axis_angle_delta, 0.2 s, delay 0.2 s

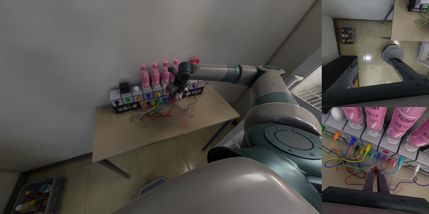R 568 -339 156, 32 3 -95, 10 -100 0, 12. L 405 476 505, -12 -4 -99, 3 -100 3, 128. Base. Head -27 50. Camera 123 -34 685, 58 -29 -76, -45 -89 0

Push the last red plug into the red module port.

right position: 5.6 -1.9 -1.8; rotation: -0.02 -0.03 -1.00 14.2; gripper: 0.0
left position: 0.0 0.0 0.0
base: 0.0 0.0 0.0
